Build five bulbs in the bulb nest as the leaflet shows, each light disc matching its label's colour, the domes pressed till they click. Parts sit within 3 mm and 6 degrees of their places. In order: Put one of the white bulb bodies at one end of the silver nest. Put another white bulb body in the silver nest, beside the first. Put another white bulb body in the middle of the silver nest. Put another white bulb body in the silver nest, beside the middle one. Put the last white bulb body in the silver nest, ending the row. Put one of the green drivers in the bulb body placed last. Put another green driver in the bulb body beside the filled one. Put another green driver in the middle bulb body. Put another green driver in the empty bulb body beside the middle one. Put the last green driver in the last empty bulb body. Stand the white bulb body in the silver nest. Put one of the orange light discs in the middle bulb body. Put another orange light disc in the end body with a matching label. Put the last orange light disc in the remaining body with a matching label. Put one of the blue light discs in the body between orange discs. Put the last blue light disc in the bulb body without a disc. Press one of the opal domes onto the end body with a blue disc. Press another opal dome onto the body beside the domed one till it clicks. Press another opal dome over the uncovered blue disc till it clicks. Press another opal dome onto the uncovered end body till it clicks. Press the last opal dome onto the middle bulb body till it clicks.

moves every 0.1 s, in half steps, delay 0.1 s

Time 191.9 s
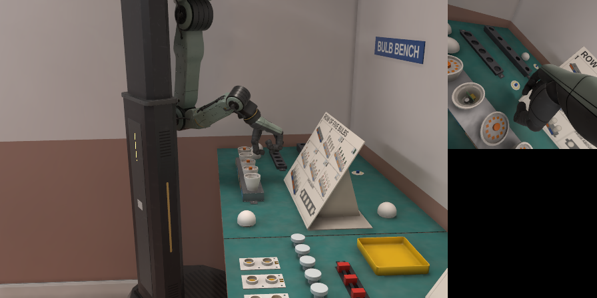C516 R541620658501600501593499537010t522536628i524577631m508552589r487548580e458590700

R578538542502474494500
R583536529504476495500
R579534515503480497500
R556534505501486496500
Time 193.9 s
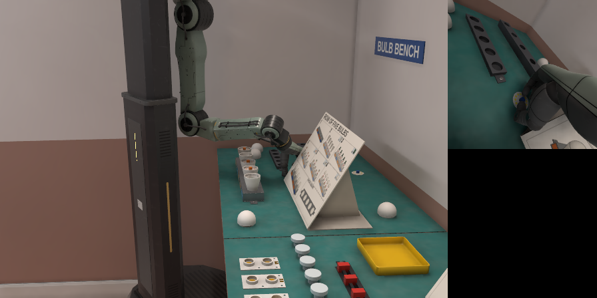C516 R565644668504600503579495561006t522538629i524574631m508552590r487548580e468592687

Ri501495500
Rt500496500i501495500
Rt500496500i500495500
Rt501500500i500499500
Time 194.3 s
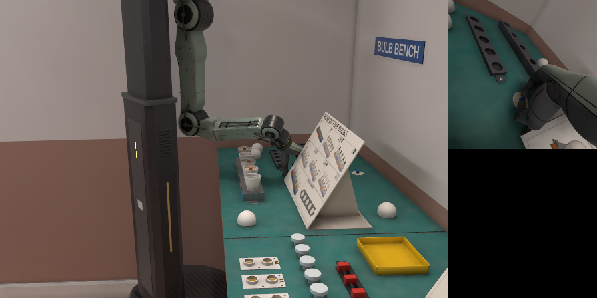C516 R565644668504600503579495561003t522538628i525569631m508552590r487548580e468592687

Rt500504499i500498498m500500498r500501499
Rt501506498i501497497m500499496r500500496
Rt501506498i501496497
Ri501495498m500500496r500500496
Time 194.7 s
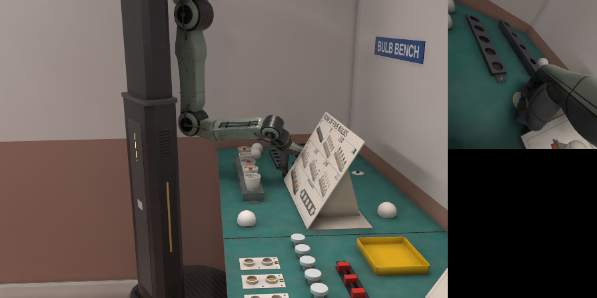C516 R565644668504600503579495561001t522540628i525567630m508552587r487548577e468592687

Rm500500496r500500497
Rm500500496r500500497
Rt501506498i501495498m500500496r500500497
R500498500m500500496r500501497
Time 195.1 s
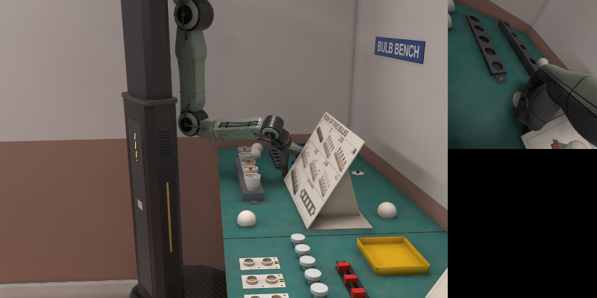C516 R565644668504600503579495561000t522540628i525567630m508552582r487548573e468592687

R500484500
R497468501t500505498m500500497r500501497
R482446502
R464432506499500502500m500501498r500501498
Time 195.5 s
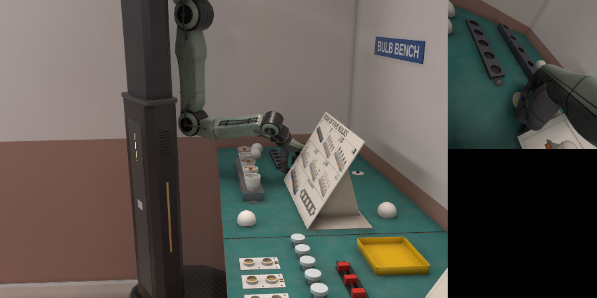C516 R565639668504600503579495561000t522541628i525567630m508552578r487550570e468592687

R440436513
R421446519499500504500m500502499r500502499
R414452521499500504500
R412454520499498504500
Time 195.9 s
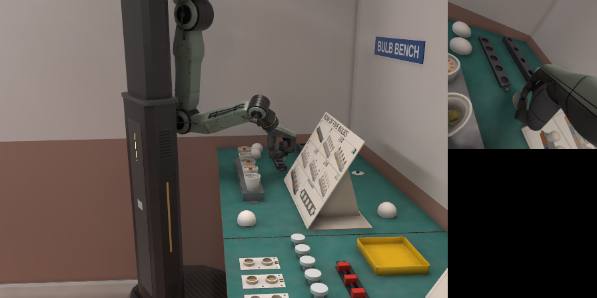C516 R551626671503600502579496561001t522541628i525567630m508554576r487551568e461592693

R410454519499498504500
R410458519498500506500
R410468519
R417482520
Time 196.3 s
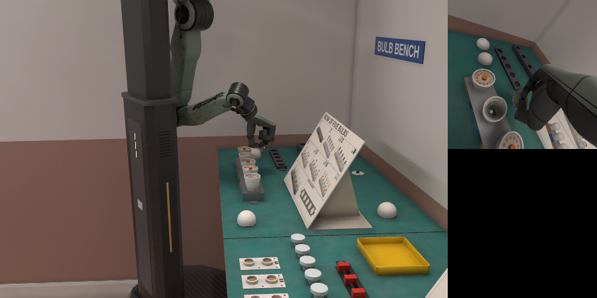C516 R531616675502600500579498561001t522541628i525567630m508554576r487552568e450588704

R445510512
R475532506499498504500
R493526502
hold
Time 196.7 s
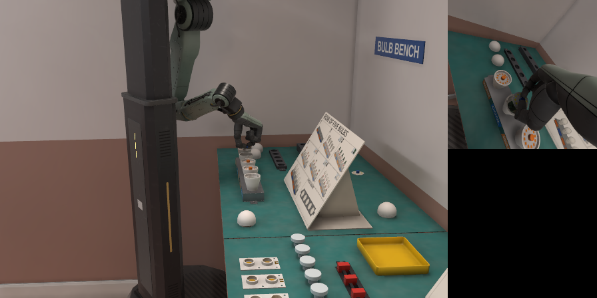C516 R521619677501600500579499561001t522541628i525567630m508554576r487552568e445584716

hold
hold
R497514501
R497528501
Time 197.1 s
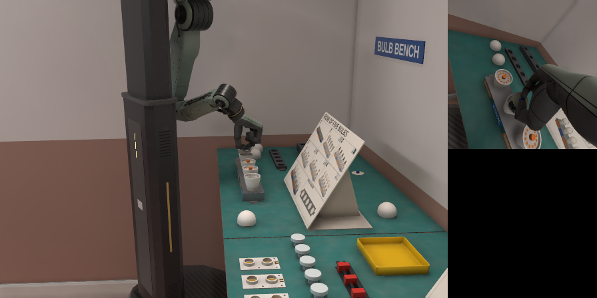C516 R521619677500600500579500562001t522541628i525567630m508554576r487552568e444583716

R497528501
R500520500
R500510500
hold
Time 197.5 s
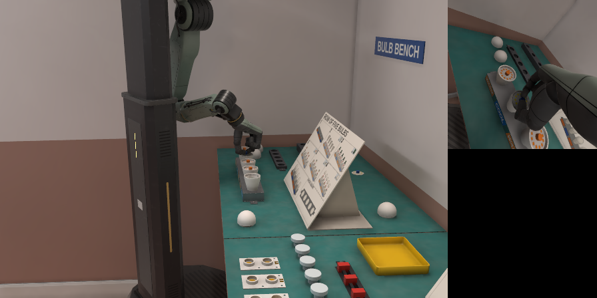C516 R520625677500600500579500561001t522541628i525567630m508554576r487552568e443583718

hold
Rt501504499i500496498
Rt500501500i500499500
Rt500499500i500501500
hold
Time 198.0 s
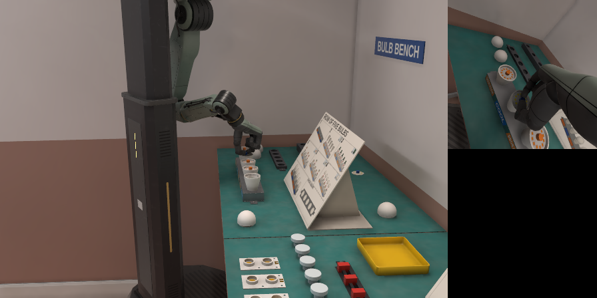C516 R520625677500600500579500561001t522540628i525567630m508554576r487552568e443583718

Rt500499499i500501499
hold
Rt500497500i500503500
Rt500496500i500504500
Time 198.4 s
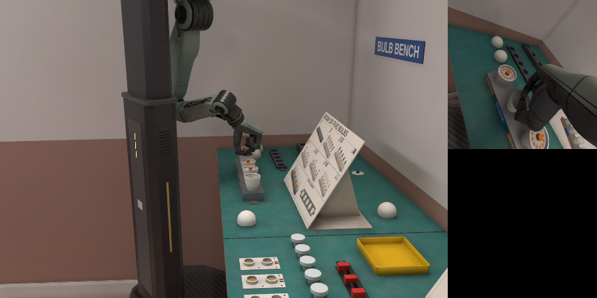C516 R520625677500600500579500561004t522539628i525569630m508554576r487552568e443583718

Rt500497500m500500501r500499501
Rt500500501i499503500m500499506r500498506
Rt500502501m500500507
Rm500500507r500499507
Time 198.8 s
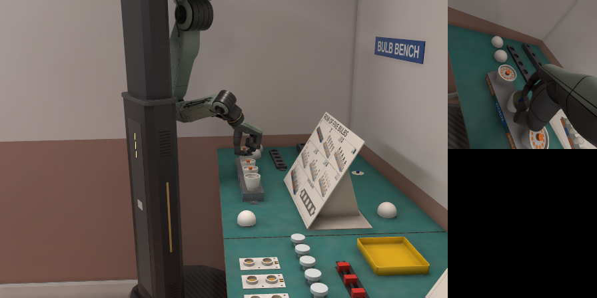C516 R520625677500600500579500561009t522536628i524573630m508554578r487551569e443583718

Rm499500507r500499506
Rr500499505
Rm500499504r500499503
R500496500500502500500t501498500i500503500
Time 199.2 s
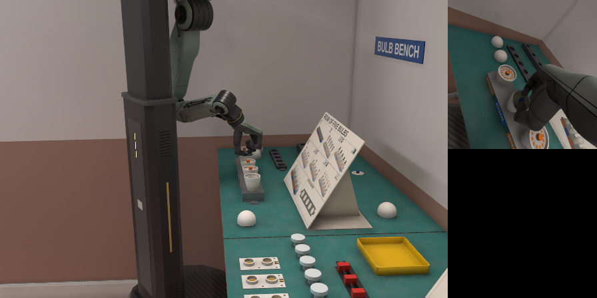C516 R520625677500600500579500561007t522537629i524574630m508553587r487549578e443583718

R509480499t500498500r500500501
R522466499500504500500m500500501
R552478497500512500500
R580498494501518498500
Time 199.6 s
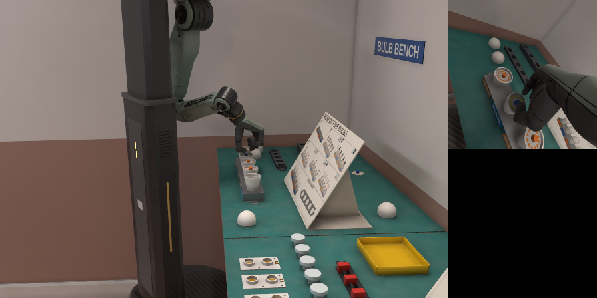C516 R523621677500600500580500560010t522536629i524577630m508553589r487548579e443584715

R598508494501522498500
R604510494501526498500
R606512495501528496500
R606512495501530496500
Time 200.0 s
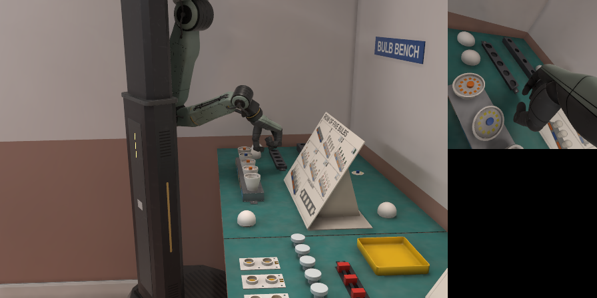C516 R543621676500600500589501546010t522535629i524577630m508553589r487549580e447588700

R604510494499532496500
R604510492500534494500
R604510494500534494500
R606510495499534496500
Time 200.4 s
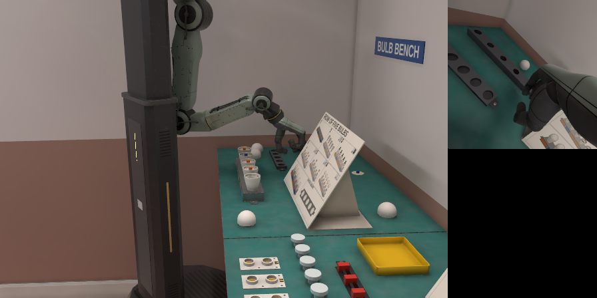C516 R566624675501600500597499524010t522535629i524577630m508553589r487549580e459592689

R606510495499534496500
R604512492499534496500
R604512492499532496500
R606510493499532496500
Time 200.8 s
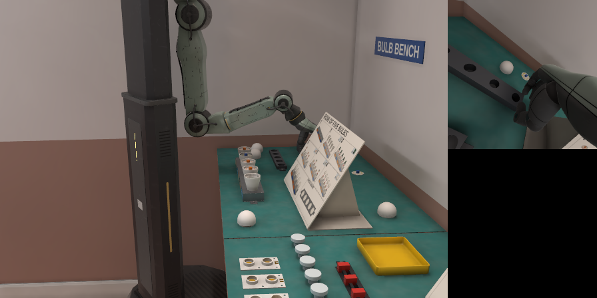C516 R589626674502600500600498498010t522535629i524577630m508553589r487549580e476592684

R606510493499530496500
R604510492499528497500
R604512494499526497500
R602512493499524497500
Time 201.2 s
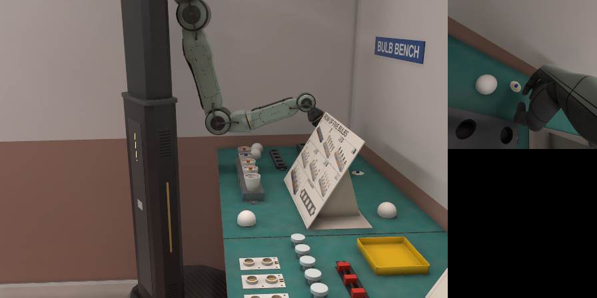C516 R613629672503600499597497476010t522535629i524577630m508553589r487549580e496590683

R577518493497518497500
R546526497497512497500
R518522498
R503508497
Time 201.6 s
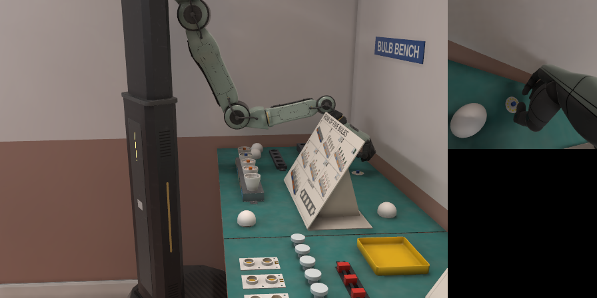C516 R630633672504600498593496463010t522535629i524577630m508553589r487549580e512585683

R499502497501500498500
hold
R501502498
R501514498
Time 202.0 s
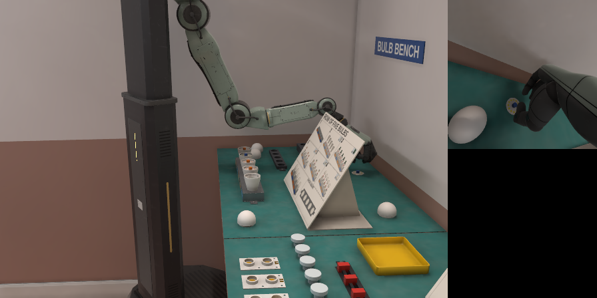C516 R630634671505600498592495462010t522535629i524577630m508553589r487549580e512585683

R500528500
R500536500
R500538500
R500532500
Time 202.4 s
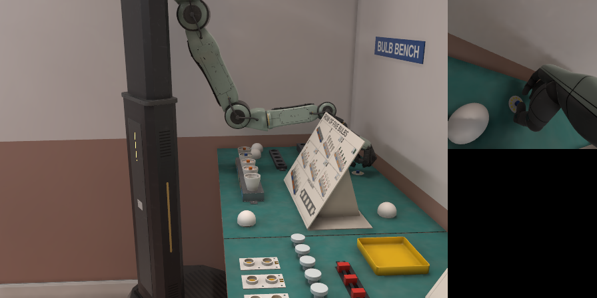C516 R630639671505600498592495462010t522535629i524577630m508553589r487549580e512585683

R498522499
R498510499
hold
Rt500501500
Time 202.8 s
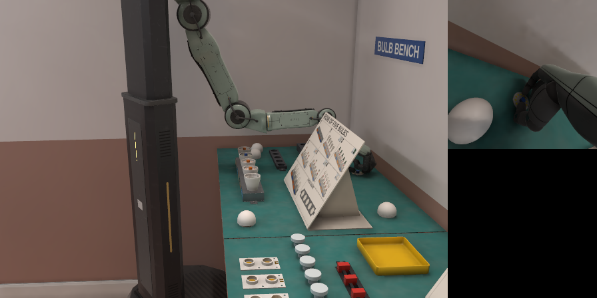C516 R630644671505600498592495462010t522536629i524577630m508553589r487549580e512585683

Rt500504500i500496500
Rt500505500i500495500
hold
Ri500495500
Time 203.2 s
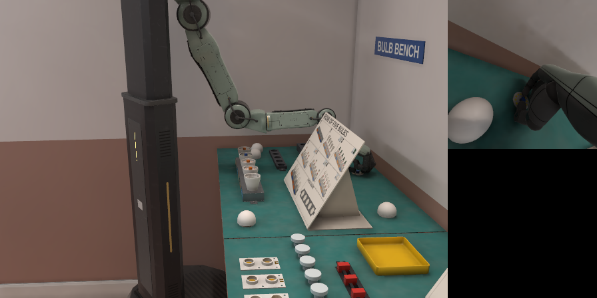C516 R630644671505600498592495462006t522539628i524574630m508553589r487549580e512585683

Ri500495500
Rt500496500
Rt500498500i500499500
Rt500501499i500499499m500500499r500500499
Rt501505499i501497498m500500496r500500497
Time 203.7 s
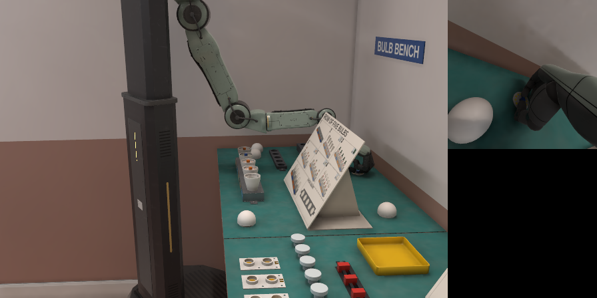C516 R630644671505600498592495462003t522539628i524569631m508553589r487549580e512585683

Rt501506498i501495497r500500496
Ri501496498m500500496
Ri501495498m500500496r500500497
Rm500500496r500500497
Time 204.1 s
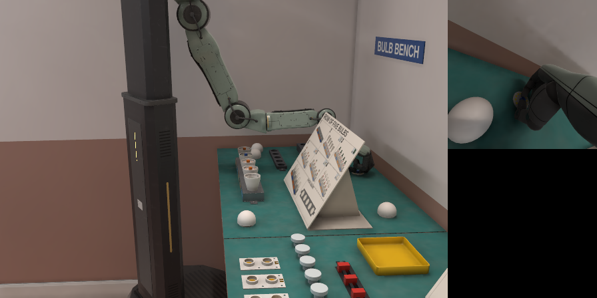C516 R630644671505600498592495462000t522541628i525568630m508553585r487549576e512585683

Rt500505499m500500496r500500497
R500498500m500500496r500501497
R500486500m500500496r500501497
R500468500
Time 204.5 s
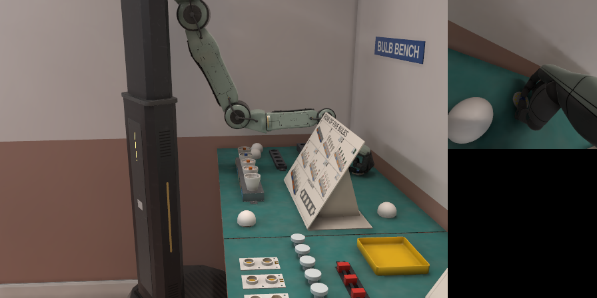C516 R630644671505600498592495462000t522541628i525568630m508553580r487549572e512585683

R495440502t501505498i500494498m500501497r500501497
R487416508
R467408516
R447414524501500503500r499501498
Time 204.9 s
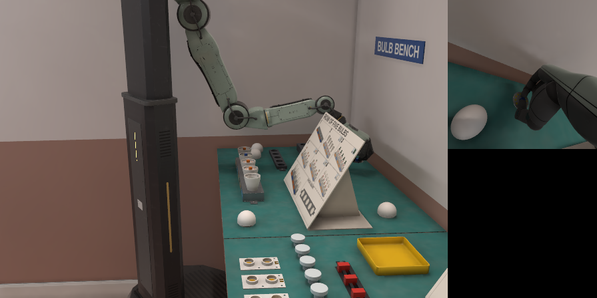C516 R628629672506600498592494462000t522541628i524568631m508554576r487550569e510585683

R427436532
R412460539
R401480540
R397492534501500504500
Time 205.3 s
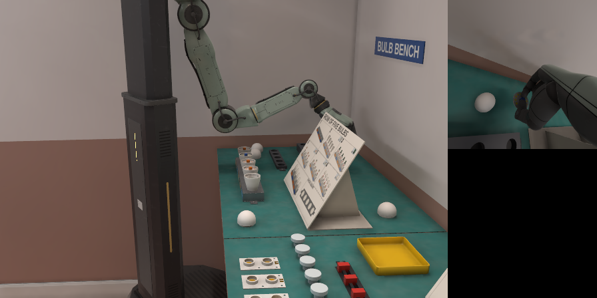C516 R611617679506600498592494462000t522541628i524568631m508554576r486551567e499589685

R392496517
R391496502
R394496482
R398496464501500504500
